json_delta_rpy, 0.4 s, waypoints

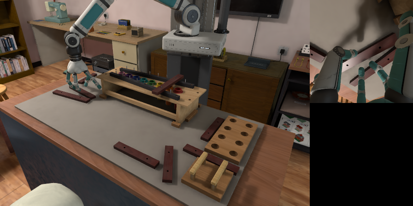R 487 -457 50, 0 0 -100, 96 -29 0, 44, tips 0 -30 146, 112 -36 129, 18 24 147, -18 25 147, -113 -37 129. Base. Camera 1354 310 571, -81 -32 -50, -36 93 0

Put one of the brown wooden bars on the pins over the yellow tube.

{"arm": {"position": {"x": 4.8, "y": 1.1, "z": -23.2}, "rotation": {"roll": 0.1, "pitch": 0.1, "yaw": -3.0}, "thumb": {"thumb_x": 0.0, "thumb_y": 0.1, "thumb_z": -0.1}, "index": {"index_x": 0.0, "index_y": -0.1, "index_z": -0.1}, "middle": {"middle_x": 0.5, "middle_y": -0.5, "middle_z": -0.1}, "ring": {"ring_x": 0.0, "ring_y": -0.4, "ring_z": 0.0}, "little": {"little_x": 0.1, "little_y": 0.0, "little_z": 0.1}}}
